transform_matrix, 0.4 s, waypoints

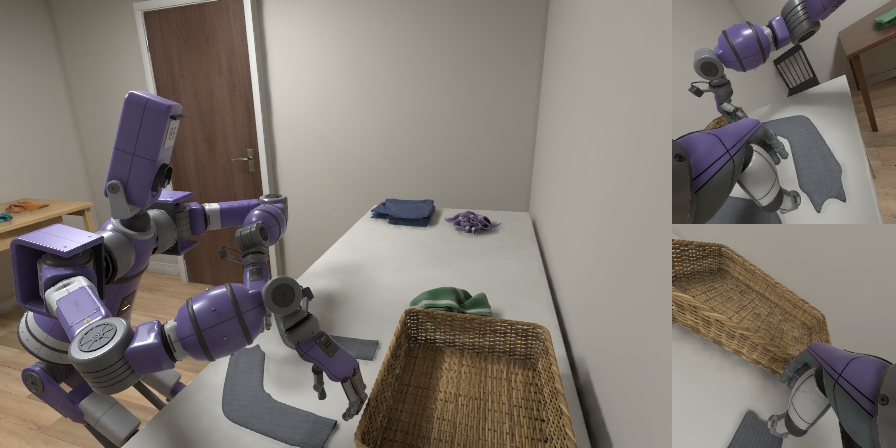R 686 -238 862, -5 1 -100, 97 -25 -5, 47, tips 15 16 124, 21 78 125, 4 78 125, -13 78 122. L 425 -12 863, 5 -9 -99, -44 89 -10, 47, tips 15 -16 124, 21 -78 125, 4 -78 125, -12 -78 121. Base. Camera 849 -836 1393, -23 93 -30, 97 23 -5
right matrix: 0.247 0.968 -0.050 0.686 0.969 -0.247 0.008 -0.238 -0.004 -0.051 -0.999 0.862; gripper: 0.047; thumb: 0.015 0.016 0.124; index: 0.021 0.078 0.125; middle: 0.004 0.078 0.125; ring: -0.013 0.078 0.122
left matrix: -0.894 -0.445 0.047 0.425 -0.447 0.889 -0.094 -0.012 0.000 -0.105 -0.994 0.863; gripper: 0.047; thumb: 0.015 -0.016 0.124; index: 0.021 -0.078 0.125; middle: 0.004 -0.078 0.125; ring: -0.012 -0.078 0.121
base: 0.000 0.000 0.000

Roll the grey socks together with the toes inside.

right matrix: 0.246 0.968 -0.052 0.674 0.969 -0.246 0.009 -0.239 -0.004 -0.053 -0.999 0.856; thumb: 0.015 0.015 0.124; ring: -0.012 0.078 0.121
left matrix: -0.894 -0.445 0.047 0.418 -0.448 0.889 -0.094 -0.016 0.000 -0.105 -0.994 0.856; ring: -0.013 -0.077 0.122
